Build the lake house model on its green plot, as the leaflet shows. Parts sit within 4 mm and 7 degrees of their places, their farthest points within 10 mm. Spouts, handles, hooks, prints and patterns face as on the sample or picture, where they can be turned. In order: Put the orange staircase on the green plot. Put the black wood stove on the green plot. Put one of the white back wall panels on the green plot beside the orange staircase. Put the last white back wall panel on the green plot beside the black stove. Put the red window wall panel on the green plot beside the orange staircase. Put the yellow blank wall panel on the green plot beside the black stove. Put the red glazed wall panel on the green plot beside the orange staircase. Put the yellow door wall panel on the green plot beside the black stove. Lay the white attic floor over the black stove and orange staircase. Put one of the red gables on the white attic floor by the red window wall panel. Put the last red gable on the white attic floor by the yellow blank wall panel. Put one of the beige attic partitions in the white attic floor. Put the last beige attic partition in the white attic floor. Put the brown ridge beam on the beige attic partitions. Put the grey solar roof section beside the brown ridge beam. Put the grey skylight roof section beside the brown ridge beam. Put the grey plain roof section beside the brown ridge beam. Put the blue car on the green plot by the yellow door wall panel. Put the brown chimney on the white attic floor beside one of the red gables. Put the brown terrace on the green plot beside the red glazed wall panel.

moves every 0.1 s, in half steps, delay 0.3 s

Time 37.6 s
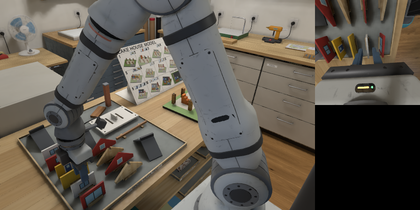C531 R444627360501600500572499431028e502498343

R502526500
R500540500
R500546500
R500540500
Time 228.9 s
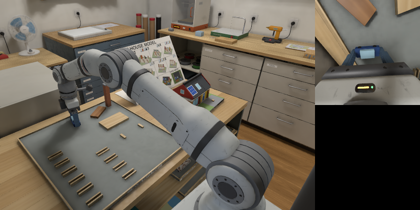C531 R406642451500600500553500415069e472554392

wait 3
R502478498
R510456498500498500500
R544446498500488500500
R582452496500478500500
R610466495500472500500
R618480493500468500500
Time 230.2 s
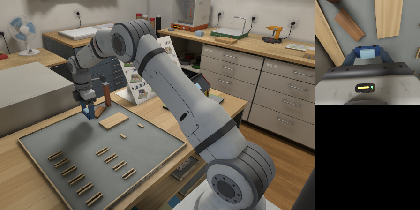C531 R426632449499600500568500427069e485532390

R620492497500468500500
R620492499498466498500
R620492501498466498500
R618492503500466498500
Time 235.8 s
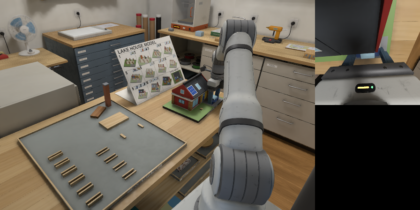C531 R574641496499600499564501577069e559538416

hold
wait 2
R500478500
R500454500
R498422498
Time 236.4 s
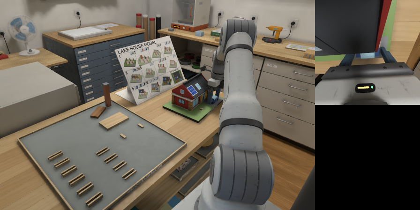C531 R574640496498600499563502578080e559538416

R490404496500502500497
R466396492
R439404485
R417420478500500502500
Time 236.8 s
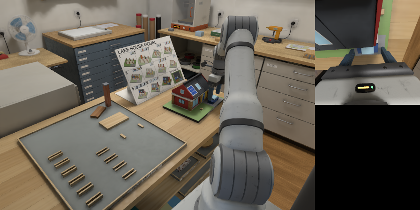C531 R574630496498600500563502578080e558531412

R405432476502502502495
R399442473502502504500
R393450475502502502497
R387462479502502502500
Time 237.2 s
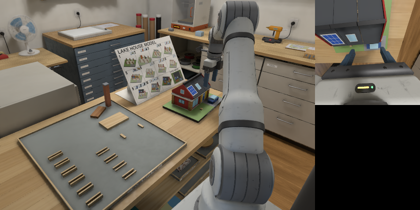C531 R561611492498600500564501577073e550521404

R383472485502502502497
R380480489502502504500
R380486493502500504497
R380490495502500504500
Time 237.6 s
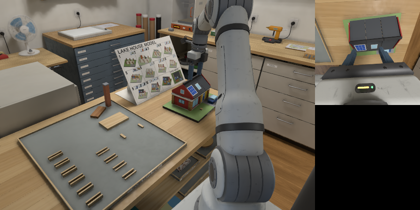C531 R542603488497600502565501576069e543515399

R380490497502502502497
R380492497502502502500
R380494497502502502497
R380496499502502504500
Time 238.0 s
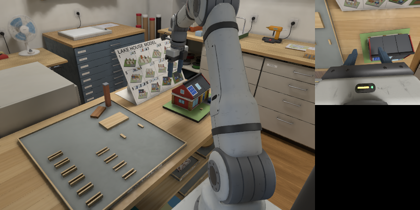C531 R514599486495600503565501576060e530514397

R378498500502502504497
R378498500502502504500
R378498498502502502497
R380498499504502502500
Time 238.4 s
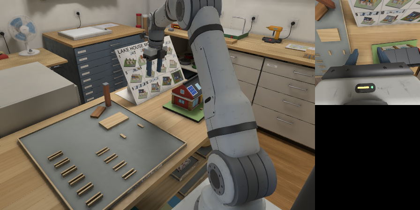C531 R490598486493600505567501574054e520518398

R382500499504502502497
R382506501
R384514501502500504500
R396532501502500504500
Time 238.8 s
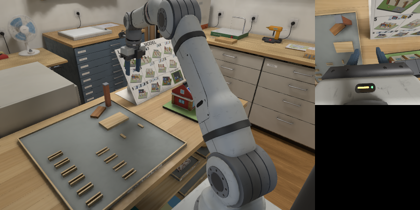C531 R465598486493599507568500573048e508525400

R414546500502502504500
R446548500502502502500
R474540501502500502497
R494522500502500500497
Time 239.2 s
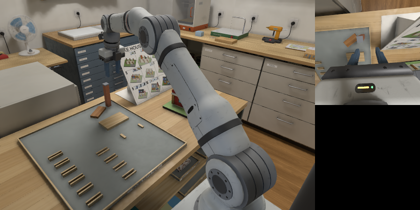C531 R445601486491599508568500573048e498535403

R500506500500500500497
hold
hold
hold
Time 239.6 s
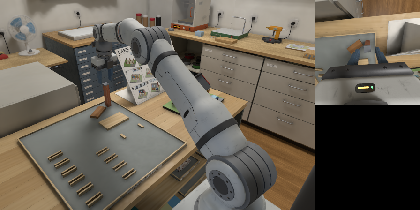C531 R437609486491599509569500573045e494541404

hold
R500512498
R500526498
R500542498
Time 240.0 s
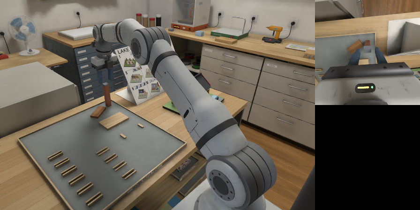C531 R437609486491599509569500573045e494541404

R500546500
R500542500
R500528500
R500512500
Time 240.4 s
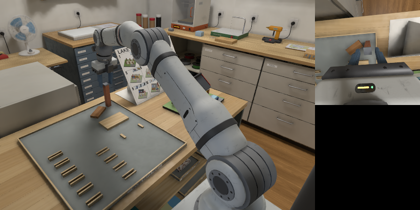C531 R437616486491599509569500573045e493543405

hold
hold
R500500500500500500460
R500500500500500500460
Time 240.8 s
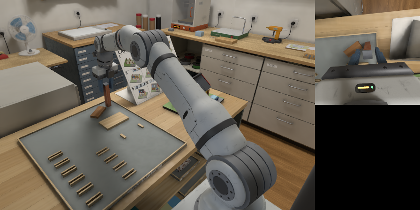C531 R437620486491599509569500573045e493544405

R500500500500500500460
R502498498500500500461
hold
R500498500
hold
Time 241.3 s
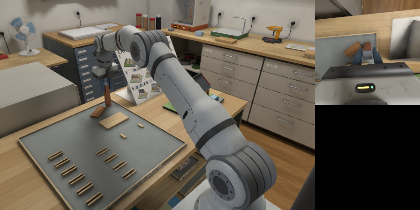C531 R437620486491599509569500573024e493544405

hold
hold
R502480498
R506458496500502500500
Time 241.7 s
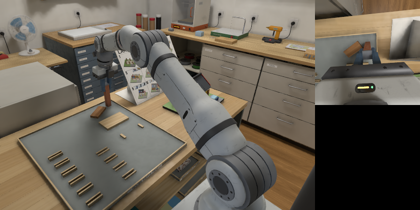C531 R437620486491599509569500573023e493544405

R529440483500508500500
R555438469500512500500
R580448456500518500500
R594466448500520500500
R601482447500522500500
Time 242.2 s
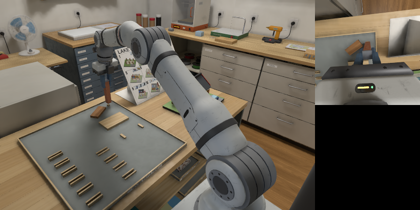C531 R440612484491599509571500570023e497534401

R602484449498522500500
R604486451498524500500
R606488455498524498500
R608490457500524498500
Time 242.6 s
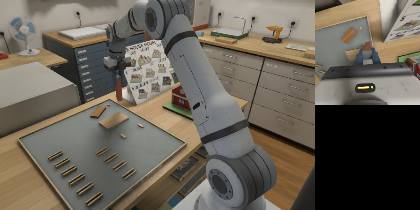C531 R459605474492599511580500559023e509515390

R610490461500522498500
R612490465500522500500
R612492469498524500500
R613496473498524500500
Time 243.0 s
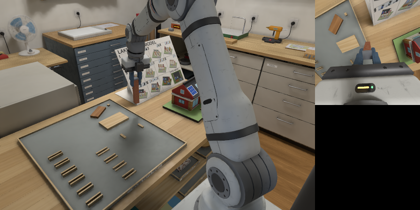C531 R478603466494599512588500547023e518507383

R613498477500524498500
R615498481500522498500
R615498487500522498500
R616498497498524500500
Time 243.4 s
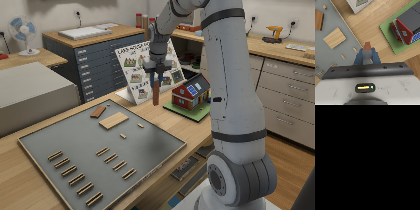C531 R501602459495599512595501532023e529500374

R616500507500526500500
R615500517500526498500
R613500527500526498500
R608500541500526498500
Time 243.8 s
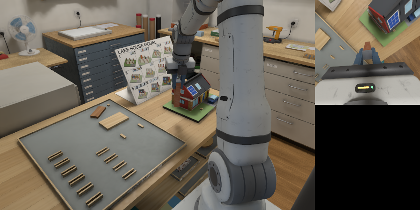C531 R524602456497599513599501516023e537497370

R602500553500526500500
R595500564500526500500
R591500572500524498500
R584500580500524498500
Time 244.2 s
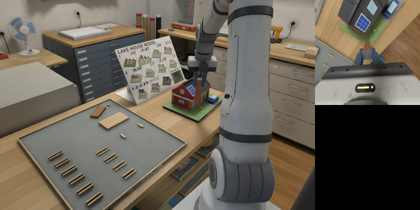C531 R550602463500599513600500495023e546499375

R578500586500524500500
R572500589502524500500
R568500593502524498500
R560500597502526498500
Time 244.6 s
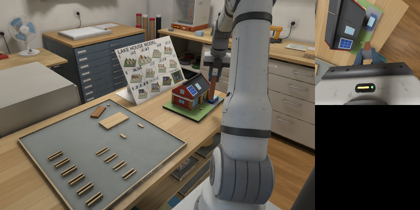C531 R568602478503599512598500478023e553508389

R547500600500528500500
R517500603500530500500
R481500599502530498500
R442504585502526498500
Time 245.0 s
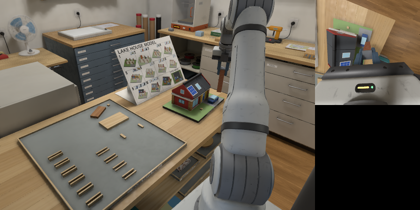C531 R580602494505599512593500463023e558518400

R421514568502522500500
R422534550502518500500
R436552537502514500500
R463552522500508500500
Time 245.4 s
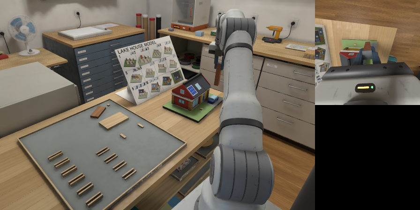C531 R576603516508599510583499444023e555543419

R488540509
R500522502
R500506500502500500500
R500500500
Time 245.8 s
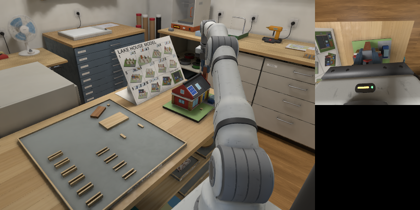C531 R565611522509599509577499437023e551553424

hold
hold
R498500496
R494502492
